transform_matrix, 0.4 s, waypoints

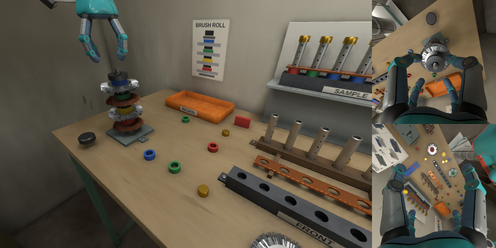R 354 -270 558, 0 0 -100, 0 100 0, 126, tips 0 -73 123, 72 0 123, 0 72 123, -72 0 123. L 449 415 241, -1 -1 -100, -11 99 -1, 63, tips 0 38 123, 38 0 124, 0 -38 123, -38 0 123. Base. Head 28 31. Camera 156 42 304, 75 40 -52, 47 -88 0
right matrix: -1.000 -0.001 -0.002 0.354 -0.001 1.000 0.000 -0.270 0.002 0.000 -1.000 0.558; gripper: 0.126; thumb: 0.000 -0.073 0.123; index: 0.072 0.000 0.123; middle: 0.000 0.072 0.123; ring: -0.072 0.000 0.123
left matrix: -0.993 -0.114 -0.010 0.449 -0.114 0.993 -0.014 0.415 0.012 -0.012 -1.000 0.241; gripper: 0.063; thumb: 0.000 0.038 0.123; index: 0.038 0.000 0.124; middle: 0.000 -0.038 0.123; ring: -0.038 0.000 0.123
base: 0.000 0.000 0.000
head: 0.486 0.549

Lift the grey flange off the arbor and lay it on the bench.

right matrix: -1.000 -0.001 -0.002 0.355 -0.001 1.000 0.000 -0.270 0.002 0.000 -1.000 0.559
left matrix: -0.994 -0.106 -0.009 0.462 -0.106 0.994 -0.014 0.408 0.010 -0.013 -1.000 0.199; ring: -0.039 0.000 0.123
base: 0.000 0.000 -0.001
head: 0.483 0.549
